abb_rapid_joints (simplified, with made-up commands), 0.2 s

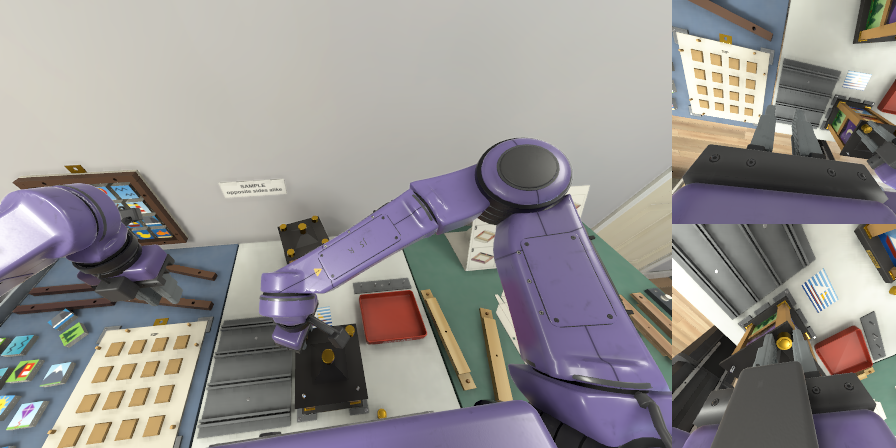R joints 116 8 71 121 85 76 -163, 286 46 182, 0 1 -100, 92 -40 0, 26. L joints 112 83 88 134 -27 -129 -81, 349 290 302, 0 0 -100, 1 -100 0, 26. Torso joints 790. Base. Camera 129 -9 705, 67 -8 -74, -11 -99 0
T_ROB_R: MoveAbsJ [116.2,8.1,71.1,120.8,84.6,76.4,-162.9], v10, fine, tool0;
T_ROB_R: g_MoveTo 26.0;
T_ROB_L: MoveAbsJ [112.3,83.2,88.3,133.9,-27.3,-128.8,-80.9], v10, fine, tool0;
T_ROB_L: g_MoveTo 25.6;
Set_torso [789.7];
Set_base [0.0,0.0,0.0];

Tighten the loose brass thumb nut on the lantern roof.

T_ROB_R: MoveAbsJ [116.2,8.0,71.1,120.7,84.6,76.4,-163.0], v10, fine, tool0;
T_ROB_R: g_MoveTo 15.0;
